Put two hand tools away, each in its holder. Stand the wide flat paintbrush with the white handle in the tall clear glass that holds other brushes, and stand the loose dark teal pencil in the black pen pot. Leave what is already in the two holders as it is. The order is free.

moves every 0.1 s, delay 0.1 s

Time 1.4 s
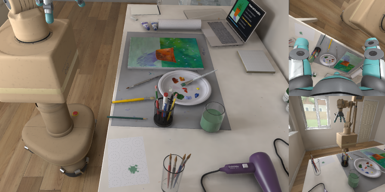C544 R429584440500600500502500600133t500420620i570540620m430540620e357514520

hold
R500502500
R500507500e500508500
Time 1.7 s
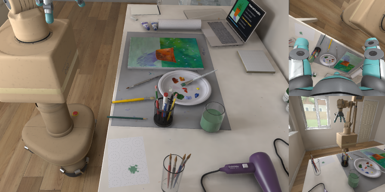C544 R429584440500600500502500600133t500420620i570540620m430540620e357514520

R500515500e500516500
R500521500e500521500
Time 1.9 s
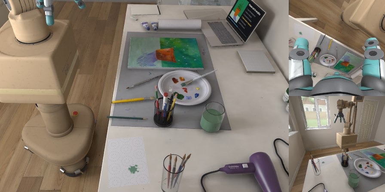C544 R429586440500600500502500600133t500420620i570540620m430540620e357515520

R500525500e501521499
R500525500e501521499
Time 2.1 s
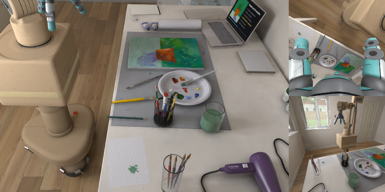C544 R429592440500600500502500600133t500420620i570540620m430540620e357519520

R500521500e500521500
R500520500e500521500
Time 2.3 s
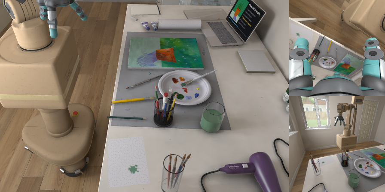C544 R429598440500600500502500600133t500420620i570540620m430540620e358526520

R500521500e500521500
R500520500e500521500
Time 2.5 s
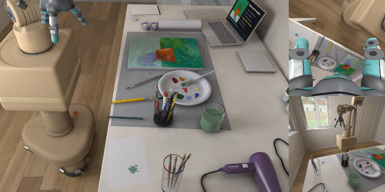C544 R429603440500600500502500600133t500420620i570540620m430540620e358531520

R500520500e500521500
R500520500e500521500
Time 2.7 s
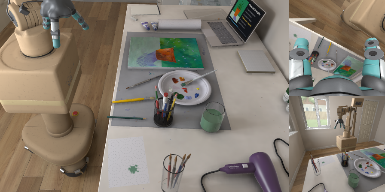C544 R429607440500600500502500600133t500420620i570540620m430540620e358536520

R500517500e499521501
R500511500e499518501
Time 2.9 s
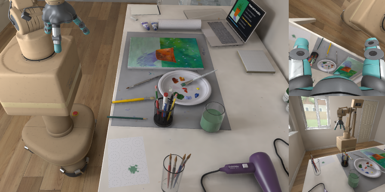C544 R429611440500600500502500600133t500420620i570540620m430540620e358540520

hold
hold
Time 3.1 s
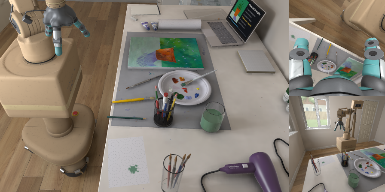C544 R429612440500600500502500600133t500420620i570540620m430540620e357543520

hold
hold
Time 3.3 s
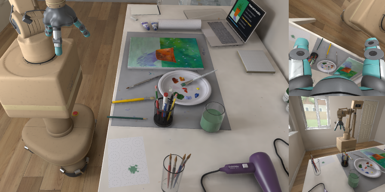C544 R429612440500600500502500600133t500420620i570540620m430540620e357542520

hold
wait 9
R510508497500499500500t500502500i498499500m502499500
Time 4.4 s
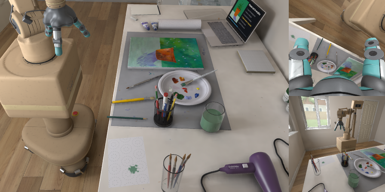C544 R429613440500600500502500600133t500420620i570540620m430540620e357542520

R521518494t500506500i495497500m505497500
R529528492500499500500t500509500i492496500m508496500
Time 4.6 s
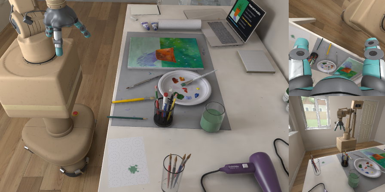C544 R430614439500600500502500600133t500420620i569540620m431540620e359542518

R532535491t500511499i491495499m509495499
R534538490t500511499i491495499m509495499
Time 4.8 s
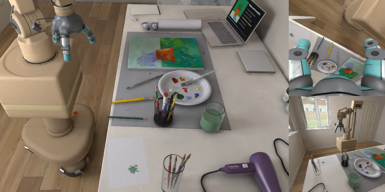C544 R439622437500600500501500600125t500427620i563536620m437536620e367541509

R535538490500501500500t500511499i491495499m509495499
R535538491t500511500i491495500m509495500
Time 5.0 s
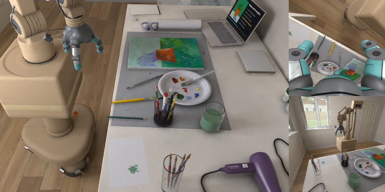C544 R446631435500600500501500600112t500434619i558533620m442533620e375541502

R535538491t500511500i490494500m510494500
R536538490500501499500t500512500i490494500m510494500
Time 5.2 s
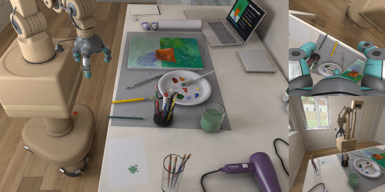C544 R454639433499600500502500600100t500440619i553531619m447530619e383542494

R536536489t500512500i490494500m510494500
R536536489t500512497i490494498m510494498
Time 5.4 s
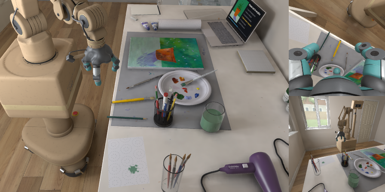C544 R462648430500600500503500600087t500447619i547527620m453527620e392545488

R536536490t500512494i490494495m510494495
R536536490500501500500t500511492i490494493m510494493
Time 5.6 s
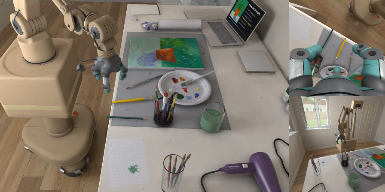C544 R470656428500600500503500600073t500454618i542524619m458524619e401549482

R537536490t500511493i490494492m510494492
R537536489500501500500t500511495i490494494m510494494
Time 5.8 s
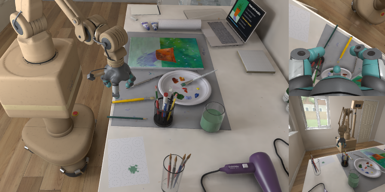C544 R478664426500600500503500600060t500461613i536521614m464521614e410555477

R534535490t500512497i490494496m510494496
R526529493500502499500t500510499i490494498m510494498
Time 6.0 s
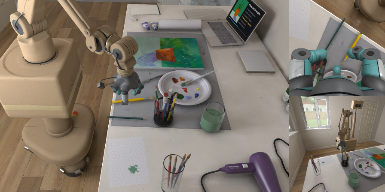C544 R484670424499600500504500600050t500466611i531518611m469518611e414559474

R517522495t500505500i495497499m505497499
R508511497t500505500i495497500m505497500
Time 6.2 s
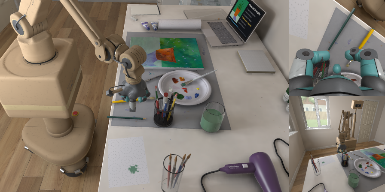C544 R491678422500600501506500600035t500474610i525514610m475514610e422566470

R503503499i495497500m505497500
Rt500504498i495497497m505497497
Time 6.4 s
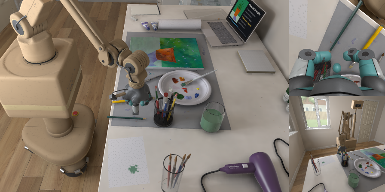C544 R493680421500600500506500600032t500475610i523514610m477514610e423567469

Rt500501500i499499500m501499500
Rt500501499i498499498m502499498
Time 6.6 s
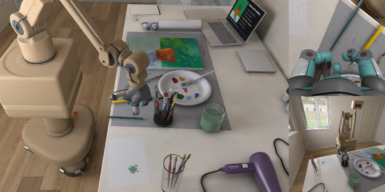C544 R493680422500600500506500600024t500478609i520512609m480512609e423567469

Rt500500501i500500501m500500501
hold
R499499500i500500501m500500501
hold
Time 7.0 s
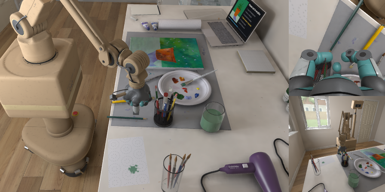C544 R493680422500600500506500600024t500478610i520511609m480511609e423567469

hold
hold
R501511498
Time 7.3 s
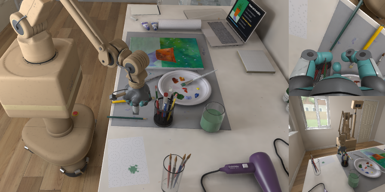C544 R493680422500600500506500600024t500478610i520511610m480511610e423567470

R501522495500501500500
R501526495
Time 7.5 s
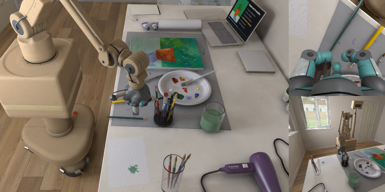C544 R493683421500600500506500600024t500478610i520511610m480511610e425570468

R500524498
R500520500
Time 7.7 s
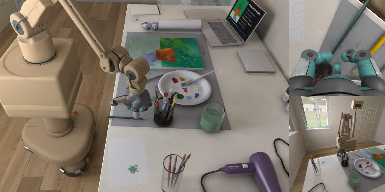C544 R493689420500600500507500600024t500478610i520511610m480511610e427573466

R500515500
R500508500
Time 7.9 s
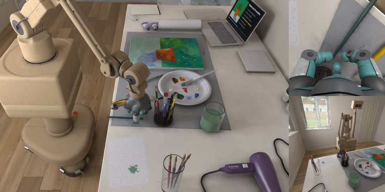C544 R493693420500600500506500600024t500478610i520511610m480511610e428574465

hold
hold
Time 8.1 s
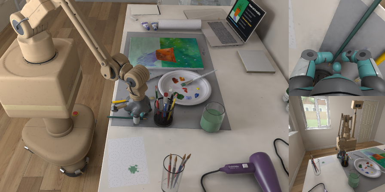C544 R493695420500600500506500600024t500478610i520511610m480511610e429576465

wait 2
R500500500
R500501500
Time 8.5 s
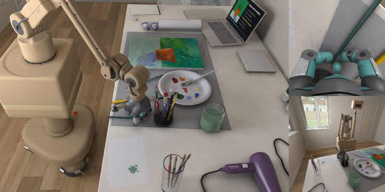C544 R493695420500600500506500600024t500478610i520511610m480511610e429576465

hold
Rt500504500i496498502m504498502
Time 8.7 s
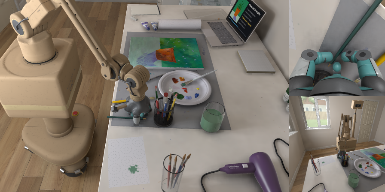C544 R493695420500600500506500600024t500478610i520511610m480511610e429576465

Rt500505500i495497503m505497503
R500500500500501500500t500505500i494497502m506497502
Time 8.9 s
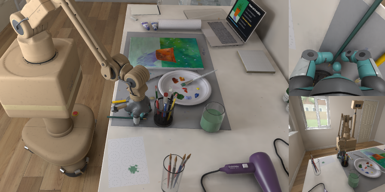C544 R493695420500600500506500600019t500481610i518510612m482510612e429576465

Rt500505500i494497500m506497500
Rt500505500m505497499
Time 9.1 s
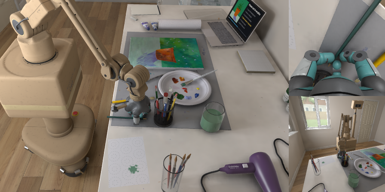C544 R493695420500600500507500600013t500483610i515508612m485508612e429576465

Rt500505500i497498499
Rt500500499i496498498m504498498
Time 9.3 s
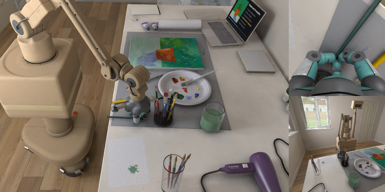C544 R493695420500600500507500600008t500486610i513507612m487507612e429576465

Rm504498498
Ri496498498m504498497
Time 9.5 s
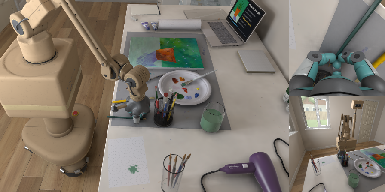C544 R493695420500600500507500600006t500485610i511506611m489506611e429576465

Ri496498498m504498498
Ri496498498m504498498
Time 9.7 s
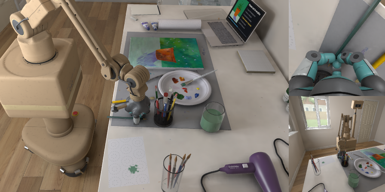C544 R493695420500600500507500600005t500484610i510506611m490506611e429576465

R500496503498502501500i499499499m501499499
R501489508495506503500t500502498i497498496m503498496
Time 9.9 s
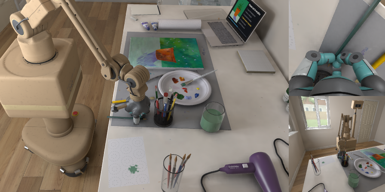C544 R493695420500600500508500600004t500484610i509505611m491505611e429576465

R504483513492509505500t500503498
R507480518490511506500t500504498i496498496m504498496
